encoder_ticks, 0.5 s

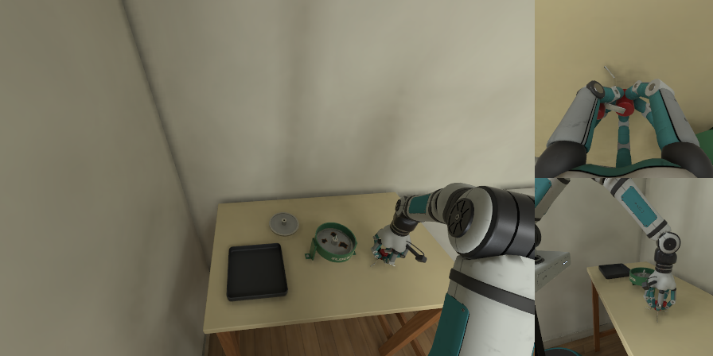R joints 6 36 99 0 45 -85, 610 -58 44, 0 0 -100, 19 98 0, 20, tips 0 -14 144, 15 -4 141, 12 15 143, -13 17 144, -16 -6 142. Torso joints 683. Base. Camera 25 215 782, 74 26 -62, 33 -95 0
2118,2453,3177,2050,2563,1076,20,0,-14,144,15,-4,141,12,15,143,-13,17,144,-16,-6,142,683,0,0,2048

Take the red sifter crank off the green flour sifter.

2118,2457,3178,2049,2555,1076,24,0,-16,144,17,-4,141,14,16,143,-13,18,143,-18,-6,142,683,0,0,2048
